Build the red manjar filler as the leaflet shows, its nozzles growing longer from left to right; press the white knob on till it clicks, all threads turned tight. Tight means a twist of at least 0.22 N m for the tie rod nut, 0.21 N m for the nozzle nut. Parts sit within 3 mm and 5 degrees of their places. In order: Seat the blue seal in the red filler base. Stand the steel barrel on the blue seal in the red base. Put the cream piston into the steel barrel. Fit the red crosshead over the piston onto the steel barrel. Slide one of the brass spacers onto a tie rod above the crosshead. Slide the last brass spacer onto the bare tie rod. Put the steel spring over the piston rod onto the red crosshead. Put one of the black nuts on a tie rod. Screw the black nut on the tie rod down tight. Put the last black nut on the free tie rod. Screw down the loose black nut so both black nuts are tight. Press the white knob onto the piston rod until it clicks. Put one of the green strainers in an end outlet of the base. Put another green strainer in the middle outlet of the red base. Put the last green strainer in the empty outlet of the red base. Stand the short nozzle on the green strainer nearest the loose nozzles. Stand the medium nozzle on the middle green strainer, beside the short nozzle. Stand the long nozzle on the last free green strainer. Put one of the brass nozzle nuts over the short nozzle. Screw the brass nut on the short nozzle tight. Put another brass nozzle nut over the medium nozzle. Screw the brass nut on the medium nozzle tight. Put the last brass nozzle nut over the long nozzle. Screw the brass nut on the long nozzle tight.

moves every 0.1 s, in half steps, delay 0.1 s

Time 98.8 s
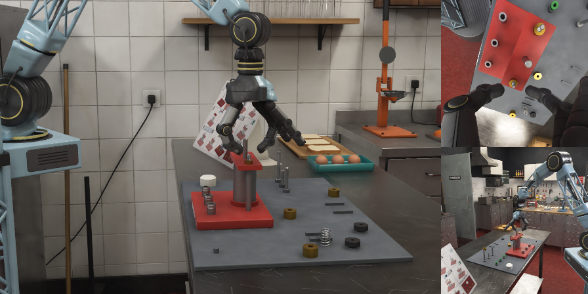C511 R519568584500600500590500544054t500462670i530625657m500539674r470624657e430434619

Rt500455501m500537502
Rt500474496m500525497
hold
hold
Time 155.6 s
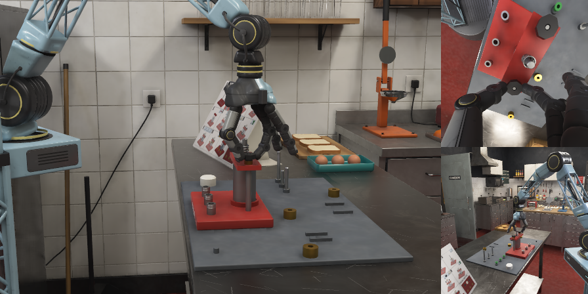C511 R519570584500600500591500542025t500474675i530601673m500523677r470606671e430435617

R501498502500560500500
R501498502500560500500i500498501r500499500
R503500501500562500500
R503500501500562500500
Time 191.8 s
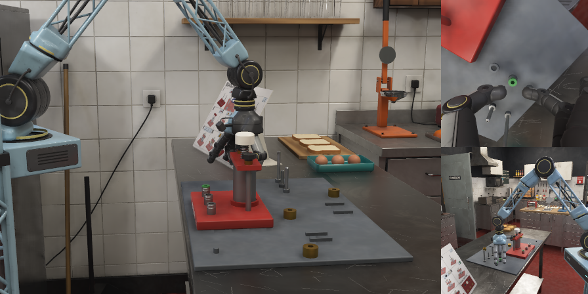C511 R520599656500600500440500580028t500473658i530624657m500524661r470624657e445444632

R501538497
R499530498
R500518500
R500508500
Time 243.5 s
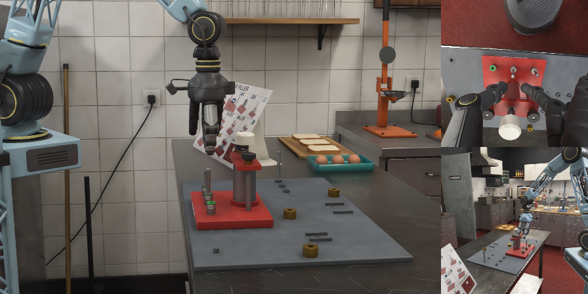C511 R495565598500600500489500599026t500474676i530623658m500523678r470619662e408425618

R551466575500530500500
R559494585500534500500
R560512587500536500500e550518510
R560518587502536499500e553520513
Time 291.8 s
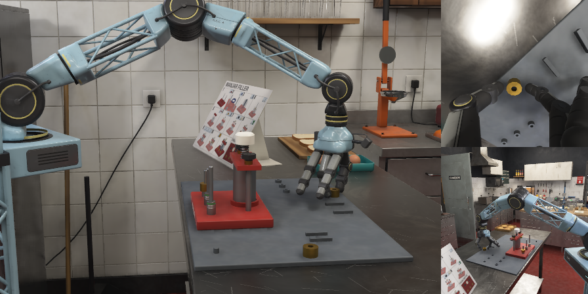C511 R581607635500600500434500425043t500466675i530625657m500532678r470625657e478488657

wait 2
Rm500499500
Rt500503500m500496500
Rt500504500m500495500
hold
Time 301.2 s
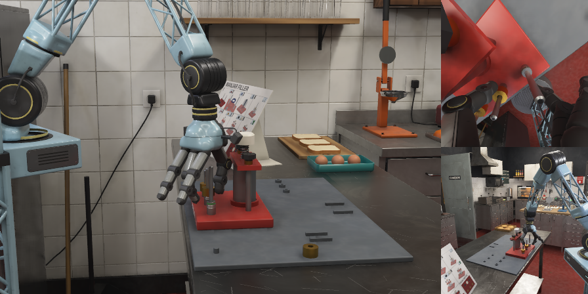C511 R493594586501600500437501423067t500452676i530624657m500543678r470624657e434436634

R434500432
R419500479t500503500
R423500541
R474500577
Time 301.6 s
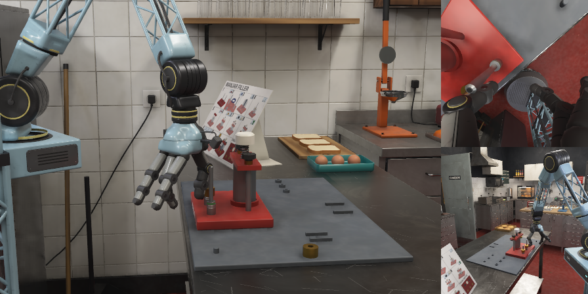C511 R479595578500600500436501423065t500455676i530625657m500543678r470625657e431434629

R531500578
R562504557
R560502534
R561500498t500495500
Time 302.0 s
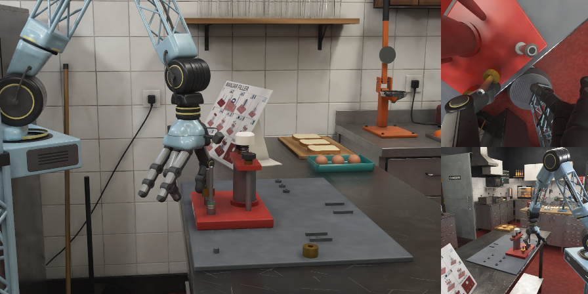C511 R483595593499600500437500423060t500460675i530625657m500543678r470625657e429433636

R558502465t500495500
R527502444
R494500434t500503500
R462500426t500506500
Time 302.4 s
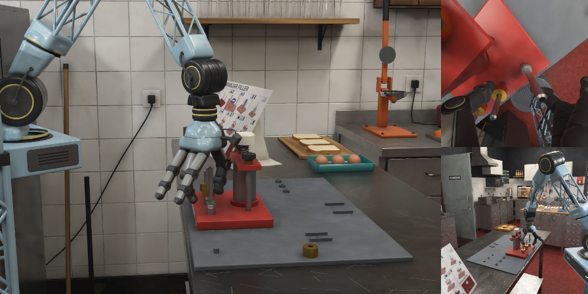C511 R492595586500600500436500423072t500447676i530625657m500543678r470625657e435437636

R438500430t500510500
R419498481t500510499
R425498541t500503500
R474500577
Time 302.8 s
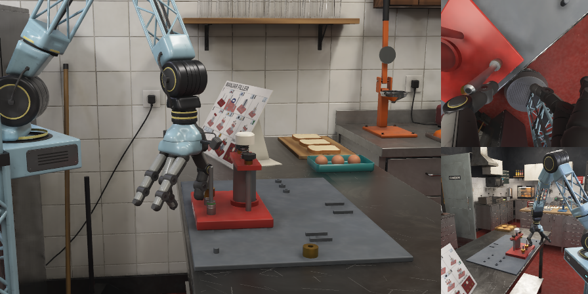C511 R479595578500600500436501423064t500456676i530625657m500543678r470625657e432435629

R531500578e498500537
R562502557t500499500
R562502532
R560500496t500496500
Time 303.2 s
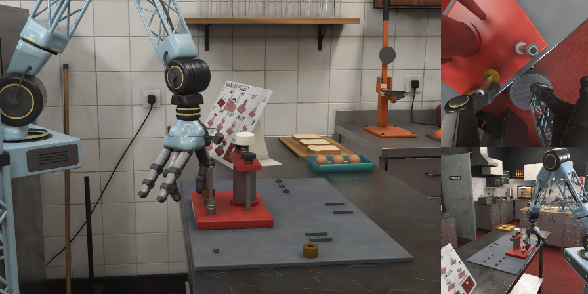C511 R484595593500600500436500423062t500458676i530625657m500543678r470625657e429433636

R552502467t500497500
R525502445
R494500434t500504500
R464500426t500506500
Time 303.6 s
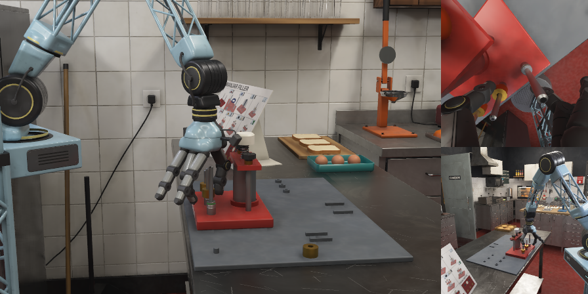C511 R492595586500600500436500423072t500448676i530625657m500543678r470625657e435437635

R437500429t500510500
R419500481
R423500541t500503500
R474498577t500500499
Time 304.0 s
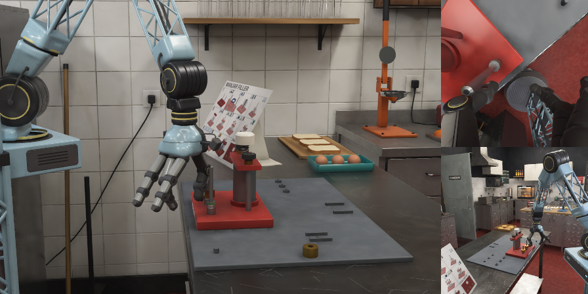C511 R479596578500600500436501423064t500456676i530625657m500543678r470625657e432435628

R531498578t500499500
R562502557
R562502532
R558500495
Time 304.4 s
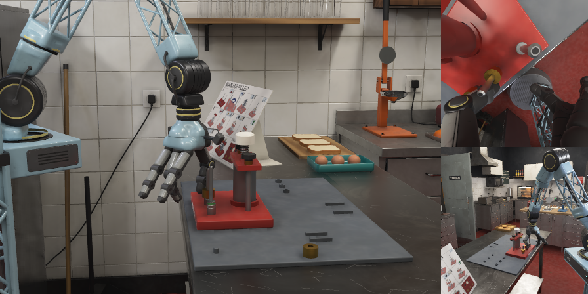C511 R484595593500600500436500423062t500457676i530625657m500543678r470625657e429433636

R553502465t500498500
R527502444
R496500434t500505499
R461500425
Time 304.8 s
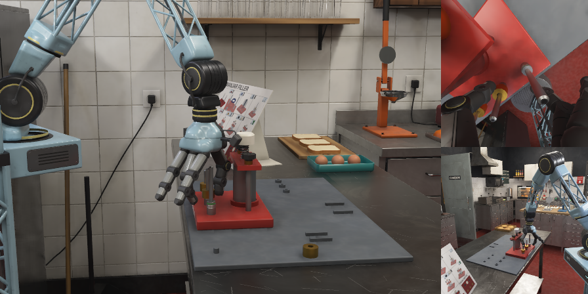C511 R493596587500600500436500423072t500448676i530625657m500543678r470625657e436437636

R435500429t500510499
R419498481
R426500543t500502500
R476500576e467482526
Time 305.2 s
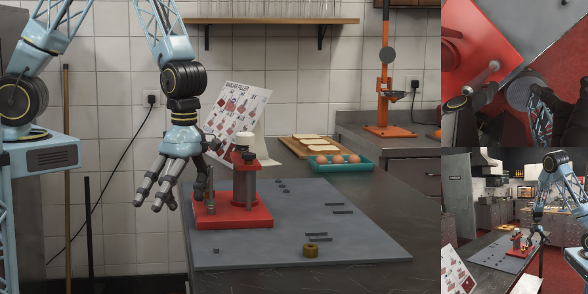C511 R479596579500600500436501423064t500456675i530625657m500543678r470625657e432435629

R531500576
R559502556t500499500
R560502532
R560500496t500495501
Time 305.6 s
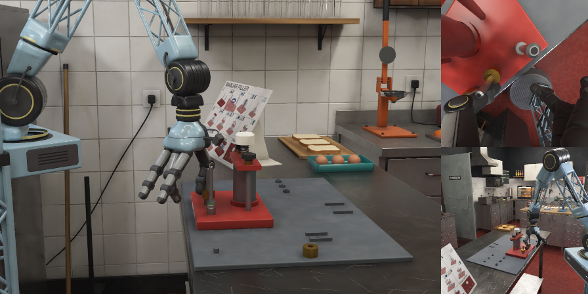C511 R484596593500600500436500423061t500459675i530625657m500543678r470625657e429433636

R556500466
R527502444
R494500434
R463500424t500506500
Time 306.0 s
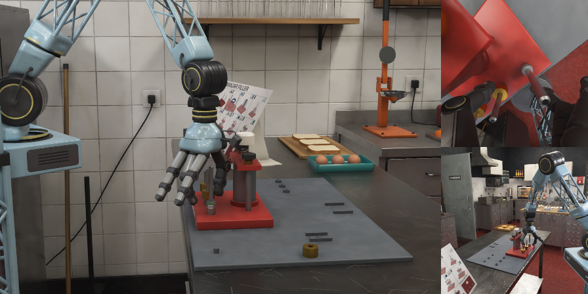C511 R492596587500600500436500423072t500448676i530625657m500543678r470625657e436437635

R437500427t500510500
R419500479t500509500
R421500540t500503500
R465498576
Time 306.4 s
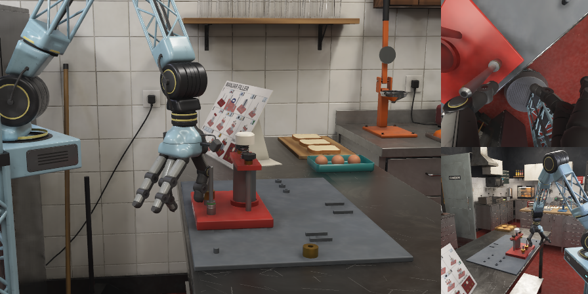C511 R479596578500600500436501423064t500456676i530625657m500543678r470625657e432435628

R511498575
R524502545t500499499
hold
Rt500499500
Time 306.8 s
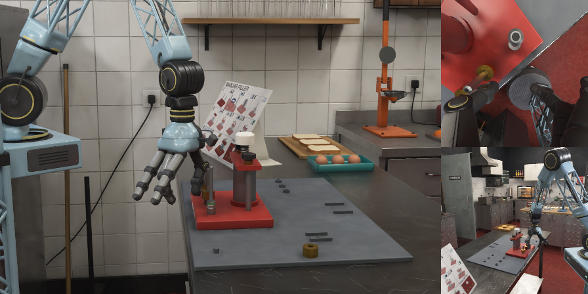C511 R479596591500600499436500423064t500456676i530625657m500543678r470625657e428433635

R499500498
hold
R501500502
hold
R504500505
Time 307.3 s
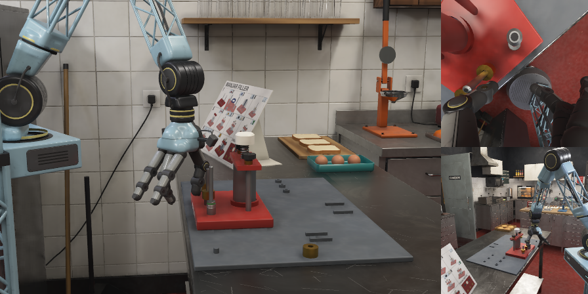C511 R479596591500600500436500423065t500455676i530625657m500543678r470625657e428433635

R510502509
R534502518
R558500520
R560500496
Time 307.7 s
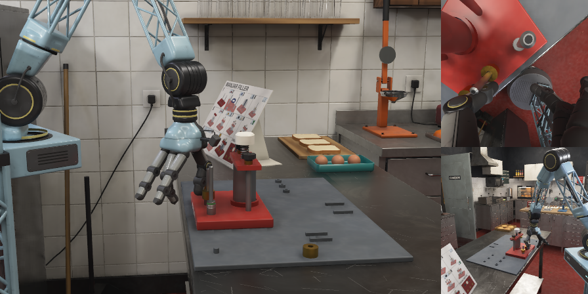C511 R482596593500600500436500423065t500455676i530625657m500543678r470625657e429434636

R549500464
R522500442
R502500438t500505499
R502500457t500508499
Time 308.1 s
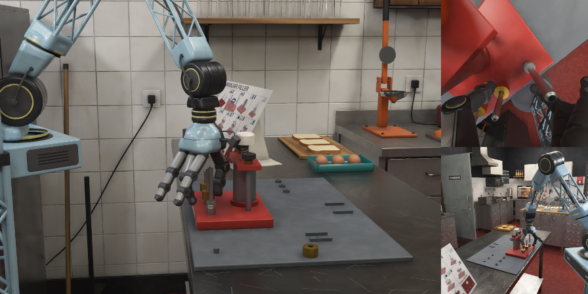C511 R492597588500600500436500423071t500449676i530625657m500543678r470625657e436438636

R514500485t500511499
R519500523t500508499
R514500546t500502500
R505498539501496497500t500499500
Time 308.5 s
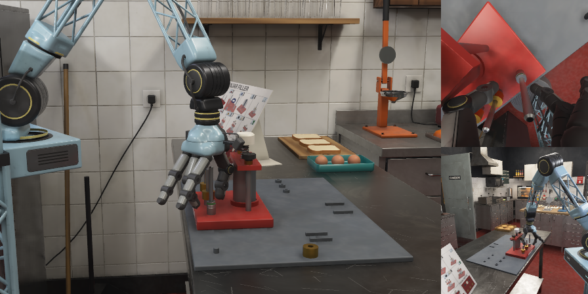C511 R495597585500600500436500423063t500456675i530625657m500543678r470625657e438439634

R500500519502492495500
R494502508503486490500
R490502514503478484500
R488502519504476482500
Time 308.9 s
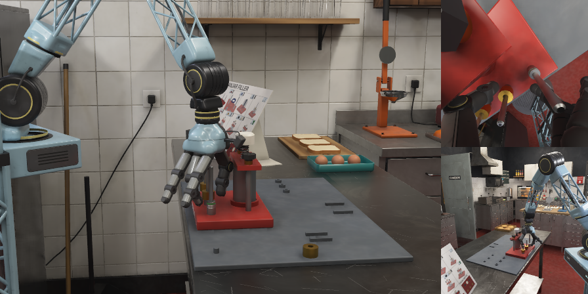C511 R495597590503600501440503420064t500456675i530625657m500543678r470625657e435437634

R489502517505476484500
R491502511504482488500
R494500506501490491500
hold
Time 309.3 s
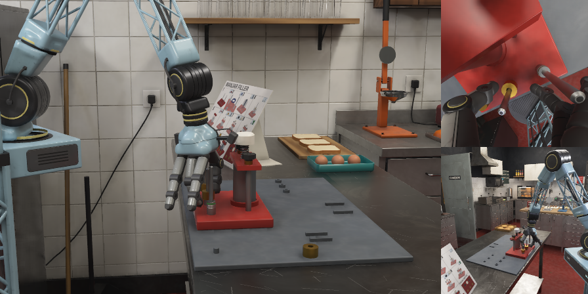C511 R493597594514599505455511411064t500456675i530625657m500543678r470625657e429433626

hold
hold
R501498502t500503500m500497500
R502498506t500507500m500493500
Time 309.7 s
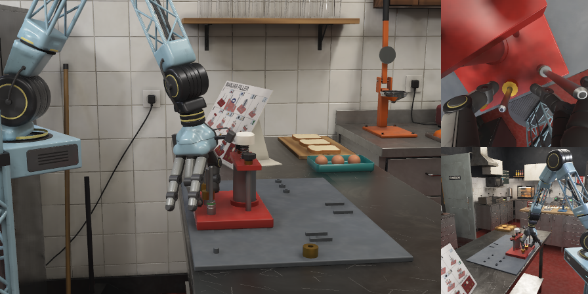C511 R493597594516599505457512410064t500456675i530625657m500543678r470625657e428433625

R503498508t500510500m500490500
R501498508t500511500m500488500
R501498508t500507499i500498502m500488498r500498502
R503498508t500500501i500500501m500499500r500500499
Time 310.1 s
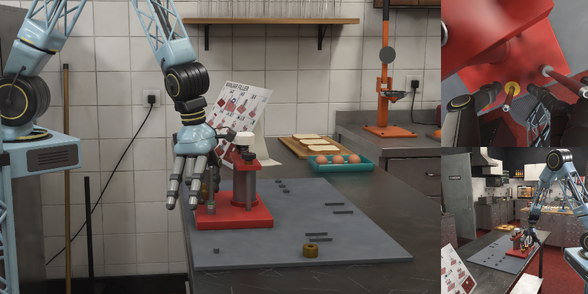C511 R493597596516599505457512411047t500464676i530625657m500534678r470625657e427432626

Rt500501500m500500501r500500499
Rt500503500m500495500r500500499
Rt500515496i500494505m500478493r500497503
Rt500502500i500500499m500499500r500501500
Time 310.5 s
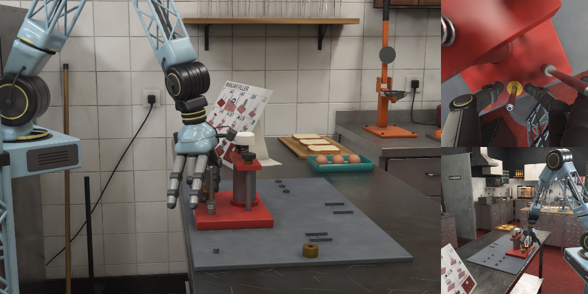C511 R494597597516599505457512411040t500466676i530625657m500530678r470624657e427432627

Ri500501499m500504501
Rt500504500i500502498m500491498r500501500
Rt500518494i500496503m500471488r500495505
Rt500530488i500493506m500455477r500492507
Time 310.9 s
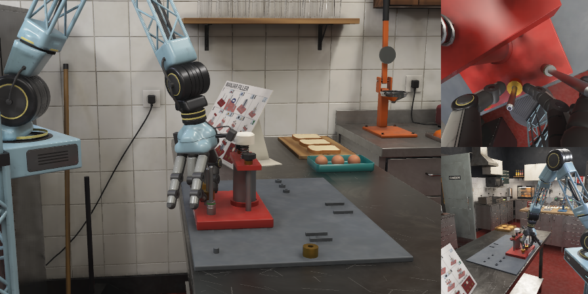C511 R494597597516599505457512411033t500470675i530624657m500526678r470625657e427432627

Rt500529487i500492506m500455475r500490508
R499498503500502500500t500529487i500492506m500455475r500491507
R499498503502510499500i500492506r500492506
R501498502502518499500i500492505r500492505
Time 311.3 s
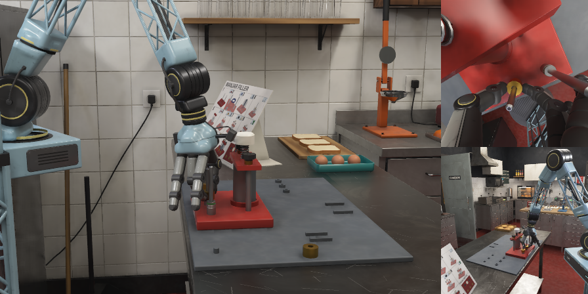C511 R494597597516599505457512411025t500475674i530616664m500523677r470615665e427432627

R501498502500524500500i500492505r500494504
R499498503500528500500i500492505r500496503
R499498503502528499500i500492505r500495503
R499498503502528499500i500492504r500497502
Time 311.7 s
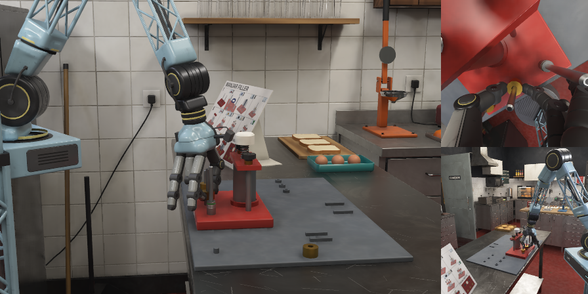C511 R494597597517599502443512419025t500475674i530606670m500523677r470608670e428433630

R499498503502530499500i500491504r500499500
R499498504500528500500i500493503r500499500
R499498504500526500500
R501498502499522498500m500455476r500496502
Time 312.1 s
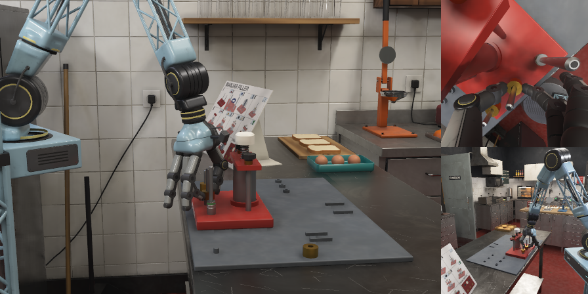C511 R493597597517599499428512432024t500475674i530596675m500523676r470604672e428433634

Ri500499501r500495502
R502500499502504499500
R503500497r500496502
Rr500496502
